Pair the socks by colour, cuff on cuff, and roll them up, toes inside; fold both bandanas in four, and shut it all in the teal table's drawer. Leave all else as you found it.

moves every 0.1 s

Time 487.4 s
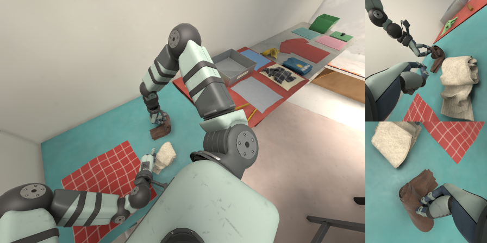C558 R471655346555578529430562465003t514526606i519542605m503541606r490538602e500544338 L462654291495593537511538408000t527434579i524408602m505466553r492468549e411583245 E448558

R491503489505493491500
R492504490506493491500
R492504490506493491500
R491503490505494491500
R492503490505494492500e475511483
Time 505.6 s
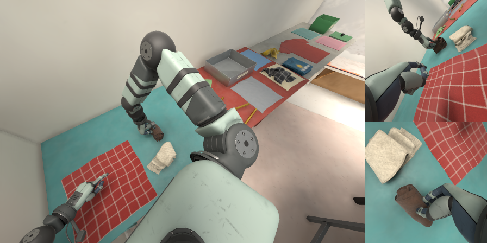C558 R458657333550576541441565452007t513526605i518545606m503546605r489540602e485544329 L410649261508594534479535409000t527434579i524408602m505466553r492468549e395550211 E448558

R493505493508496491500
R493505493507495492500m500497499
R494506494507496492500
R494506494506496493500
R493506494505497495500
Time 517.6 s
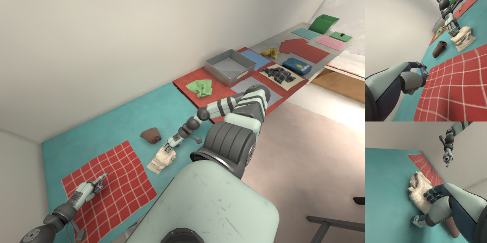C558 R486669308480597488417477450055t513506604i518573605m504573605r490573602e573590334 L410649261508594534479535409000t527434579i524408602m505466553r492468549e395551211 E448558

hold
Ri499500501
hold
Rm500500499
Rm499500499
hold
R501499499t500503500i500502499m500498500r500498500
R501499498499500501500t500505500i501499499m500495501r500495500
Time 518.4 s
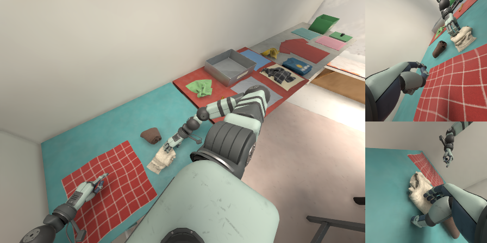C558 R486669307480597488417477450054t513506604i517572606m503572604r490572602e573590334 L410649261508594534479535409000t527434579i524408602m505466553r492468549e395551211 E448558

R500499498498500502500t500505500e503504497
R499499498498501503500t500505500i500495500m500495501r500495500e504508494
R499499497498501503500t500505500i500495500m500495500r500495500
R499500498499500503500i500495500m500495500r500495500
R499500498498500504500t500504500i500495500m500494500r500495500
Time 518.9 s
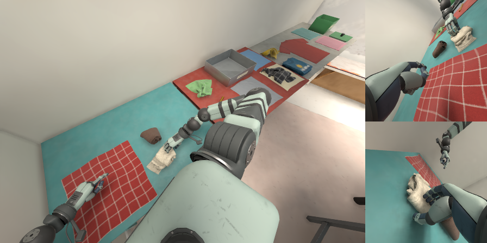C558 R485668307475596485418471451041t513513605i517567605m503565605r490565602e575592332 L410649261508594534479535409000t527434579i524408602m505466553r492468549e395550211 E448558

R498500498497500505500t500504500i500495500m500495500r500495500
R499500498497500505500t500504500i500495500m500494500r500495500
R499500498497500505500t500504500i500495500m500494500r500495500
R499500498497500506500t500504500i500495500m500494500r500495500
R499500498496500507500t500504500i500495500m500494500r500495500
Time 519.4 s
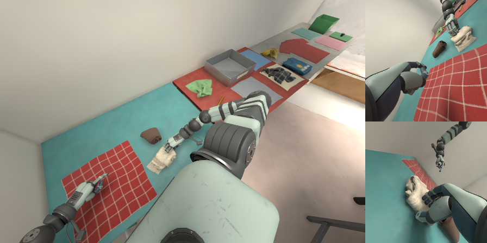C558 R484668306466592479421460453028t513518605i517560605m503557606r490557602e576595330 L410649261508594534479535409000t527434579i524408602m505466553r492468549e395550211 E448558

R499501498496500508500t500504500i500495500m500494500r500495500
R499501498496500508500t500505500i500495500m500494499r500495500
R500500499497500506500t500505500i500495500m500494499r500495500
R500500499498500503500t500505500i500495500m500494499r500495500
Rt500505500i500495500m500495500r500495500
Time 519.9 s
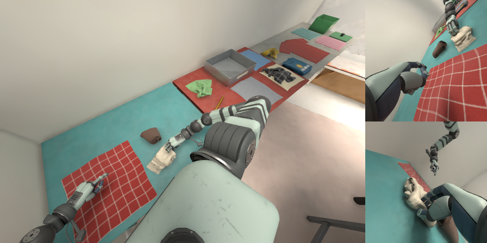C558 R483668305455585473427448456015t513524605i517553605m503549605r490550602e577598328 L410649261508594534479535409000t527434579i524408602m505466553r492468549e395550211 E448558

Rt500505500i500495500m500495500r500495500
Rt500506500i500494500m500495500r500495500
Rt500506500i500494500m500494500r500494500
Rt500507499i500493499m500493499r500494500
Rt500508499i500492499m500493499r500494500
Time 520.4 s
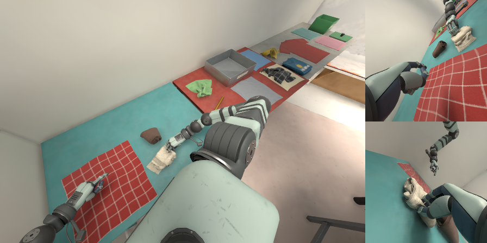C558 R483668305455585473427448456007t512527606i518548606m503545607r490542603e577598328 L410649261508594534479535409000t527434579i524408602m505466553r492468549e395550211 E448558

R501500499t500504499i500492499m500496499
Ri500492498r500497499
Rt500509498i500495499m501495498
Rt501515496i499493497m501494497
Rt502520494i499491496m501493496
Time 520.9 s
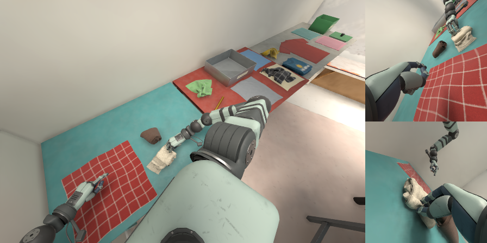C558 R483668305455585473427448456005t512527606i518544606m503543607r489539602e577598328 L410649261508594534479535409000t527434579i524408602m505466553r492468549e395550211 E448558

Rt502521493i499490496m501492496
hold
hold
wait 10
R504498502501499498500
R507494505502498497500
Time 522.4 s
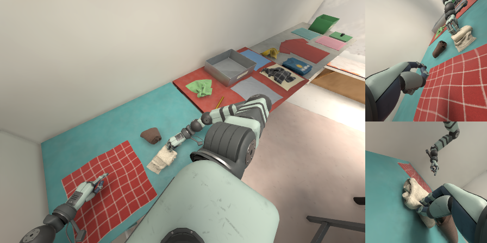C558 R484668306457586474426450455003t512527606i518542605m503543607r489539602e577597328 L410649261508594534479535409000t527434579i524408602m505466553r492468549e395550211 E448558

R507493507502498496500
R507492507502498496500
R507492508503499497500
R507492506503498496500
R504490504505497493500
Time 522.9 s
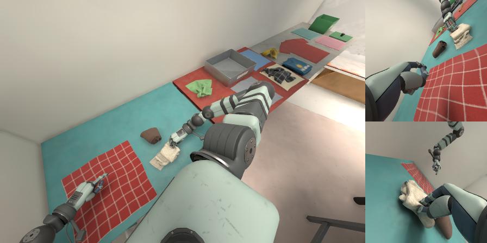C558 R488664310465591477424458450003t512527606i518541605m503542607r489539602e575585334 L410649261508594534479534409000t527434579i524408602m505466553r492468549e395550211 E448558

R502489502508496489500
R501489502510496487500
R502489502510496487500e479469514
R502488502510495487500e475469513
R502490501508495488500e476473511
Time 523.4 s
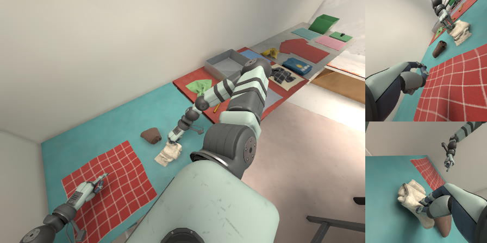C558 R490659312487599490422484440003t513527606i518541605m503542606r489539602e564568342 L410649261508594534479534409000t527434579i524408602m505466553r492468549e395550211 E448558

R501493500505497493500
hold
hold
hold
hold
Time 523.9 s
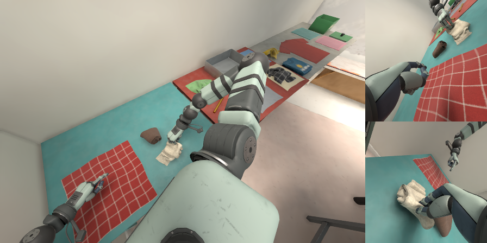C558 R490658313494600494423491437003t513527606i518541605m503542606r489539602e561564344 L410649261508594534479534409000t527434579i524408602m505466553r492468549e395550211 E448558

hold
R497497496504499495500
R494495492509497491500
R492495489510496490500
R491495489510495490500
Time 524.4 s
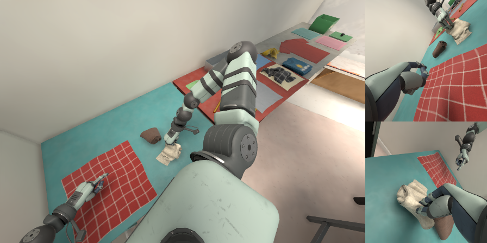C558 R488656310506600506426509434002t513527606i518541605m503542606r489538602e549558347 L410649261508594534479534409000t527434579i524408602m505466553r492468549e395550211 E448558

R492494489510495490500
R493494490509496490500
R493495490509496490500
R493496489510496490500
R493497489510496490500
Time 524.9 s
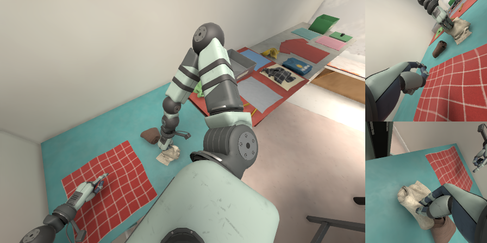C558 R484654306524594526436535432002t513527606i518541605m503542606r489538602e519546345 L410649261508594534479534409000t527434579i524408602m505466553r492468549e395550211 E448558

R492499489510496491500
R492500488510496492500
R492500488510496492500
R493500489510496492500
R493501489510496491500
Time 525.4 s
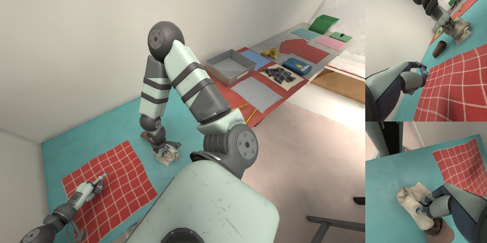C558 R481654302535582545449557436002t513527606i518541605m503541606r489538602e491540331 L410649261508594534479535409000t527434579i524408602m505466553r492468549e395550211 E448558

R493501489511497491500
R494500490510497493500e468503469
R497500494506498496500
R500500498
hold
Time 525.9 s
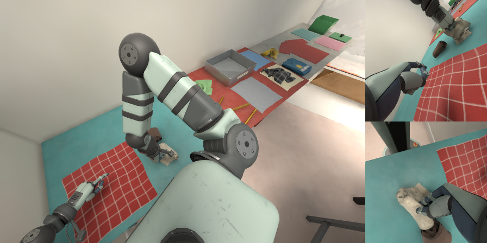C558 R478654299540573555456569442002t513527606i518541605m503541606r489538602e477541319 L411649261508594534479535409000t527434579i524408602m505466553r492468549e395550212 E448558

hold
hold
hold
hold
R498503495503498498500
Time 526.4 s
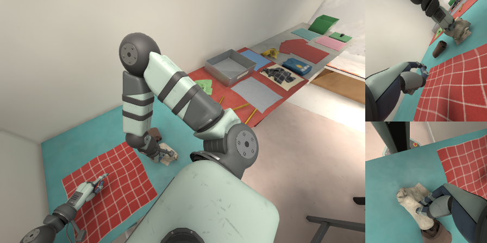C558 R478654299540573556457569442002t513527606i518541605m503541606r489538602e477541319 L410649261508594534479535409000t527434579i524408602m505466553r492468549e395550211 E448558

R494506489506496495500
R492506486508496494500
R492506486508496495500
R493506488507496495500
R494507489507496495500e485516478
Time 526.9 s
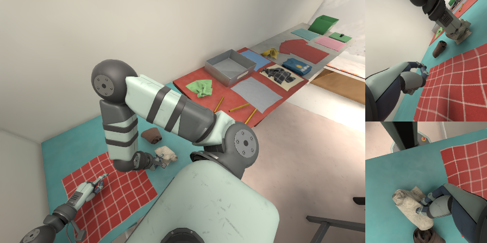C558 R474657294542561567468579448002t513527606i518541605m503541606r489538602e466546303 L411649261508594534479535409000t527434579i524408602m505466553r492468549e395550212 E448558

R495508490505497497500e488518485
R496508492503498499500e492516493
R497507493502498499500e494515495
R497508493502497499500e494515495
R496508493502497499500e494515494
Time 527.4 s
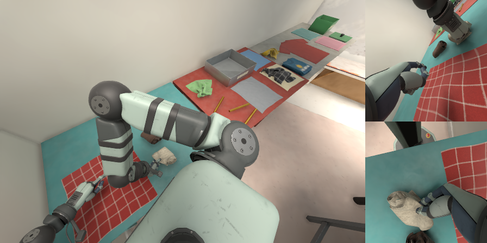C558 R470661289541554574474584452002t513527606i518541605m503541606r489538602e461555297 L411649261508594534479535409000t527434579i524408602m505466553r492468549e395550212 E448558

R497508493e495514494
R499507496501498500500e497513498
R500507499e499512503
R500506500500499500500e499511503
R501505500e499509503
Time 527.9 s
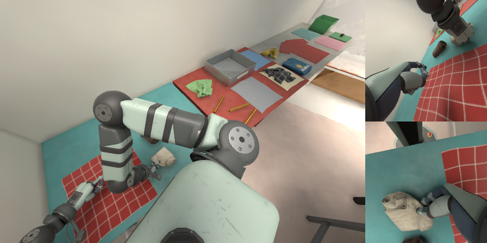C558 R469665287539553575476585453002t513527606i518541605m503541606r489538602e459562297 L411649261508594534479535409000t527434579i524408602m505466553r492468549e395551212 E448558

R501504500e500508503
hold
R501499500
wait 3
R502500500
R502500501
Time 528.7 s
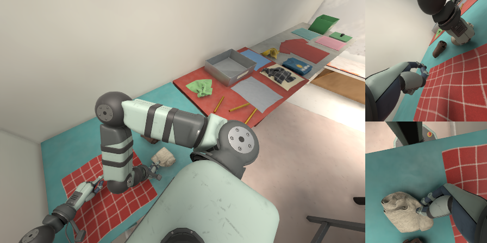C558 R469665287539553575476585453002t513527606i518541605m503541606r489538602e459563297 L411649261508594534479535409000t527434579i524408602m505466553r492468549e396550212 E448558

hold
hold
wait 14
R501498499i499494497m501495497r500501500
R501496498t501512496i499501500m500501499r499507501e501502505
R501495498t500500498i499512501m500512500r499514501e501504506
